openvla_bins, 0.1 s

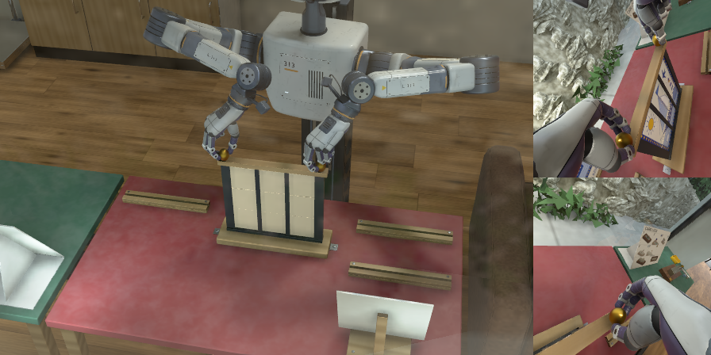R -113 -67 1837, 4 77 64, -92 28 -27, 19, tips 14 30 124, 23 66 124, 6 62 124, -10 41 57, -22 42 51. L 137 -38 1786, 5 77 64, 83 -39 41, 19, tips 17 -30 124, 24 -61 125, 7 -66 125, -10 -42 56, -21 -41 51. Base. Camera 1419, -4 -77 -64

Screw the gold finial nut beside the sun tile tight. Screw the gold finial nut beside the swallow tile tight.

128 128 128 130 156 152 12 128 128 128 128 128 128 128 128 128 128 128 128 128 128 128 128 128 128 129 157 150 11 128 128 128 128 128 128 128 128 128 128 128 128 128 128 128 128 128 128
